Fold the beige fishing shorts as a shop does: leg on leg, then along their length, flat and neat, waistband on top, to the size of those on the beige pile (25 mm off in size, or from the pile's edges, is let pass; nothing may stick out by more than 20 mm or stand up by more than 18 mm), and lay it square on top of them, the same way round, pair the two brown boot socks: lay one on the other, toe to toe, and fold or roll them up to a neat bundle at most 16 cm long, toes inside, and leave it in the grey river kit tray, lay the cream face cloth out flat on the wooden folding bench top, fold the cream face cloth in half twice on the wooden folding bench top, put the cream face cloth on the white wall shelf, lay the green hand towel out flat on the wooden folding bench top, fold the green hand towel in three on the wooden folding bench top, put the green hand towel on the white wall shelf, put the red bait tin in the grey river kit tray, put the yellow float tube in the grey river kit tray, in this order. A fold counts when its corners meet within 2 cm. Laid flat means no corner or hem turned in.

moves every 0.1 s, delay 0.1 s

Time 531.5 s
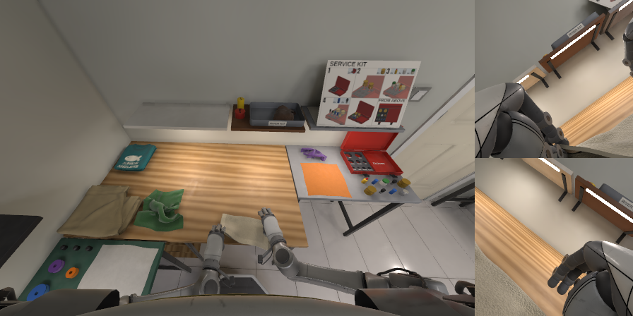C548 R531698324492588547485452586056t513514634i525587635m507587635r489587631e613629250 L482693311506570571494571430000t517457634i526446636m506448636r489449632e402638239 E500548

R502502503500500500500 L499507490502500500500t506457475
L498508488t506457475
R501501502 L498508487501500500500t506457475
L499509487501500500500t506457475
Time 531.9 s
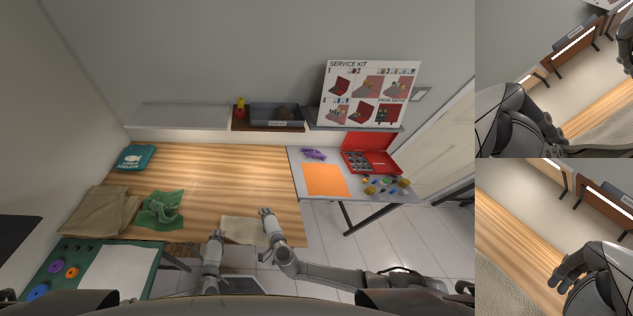C548 R532698325492588546486453587056t513515634i525587635m507587635r489587631e613629250 L481697307506569573494573432000t517457634i526446636m506448636r489449632e403639237 E500548

R501501501500500499500 L499508488501500500500t506457475e503501499
L499506489501500500500t506457475
R501501501 L499504492t506457475
Lt506457475
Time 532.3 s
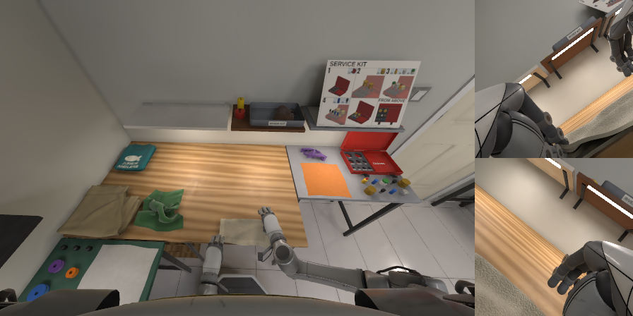C548 R532698325492589546485454587056t513515634i525587635m507587635r489587631e613629251 L481700302506567574494574433000t517457634i526446636m506448636r489449632e404639236 E500548

L500500499500500500500t506457475
Rt500498501 Lt506457475
Lt506457475
L500499499501500500500t506459477i492524487m499513492r500499500
L500498500t502476488i497509495m500502496r500492501
